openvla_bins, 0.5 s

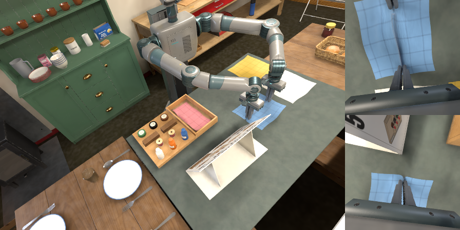R 471 10 1168, 19 64 75, -61 -52 60, 5. L 623 -101 1224, 19 63 75, -61 -52 60, 5. Base. Camera 985, -19 -64 -75

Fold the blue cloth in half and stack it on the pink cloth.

127 125 125 128 128 128 6 127 125 126 127 128 128 6 128 128 128
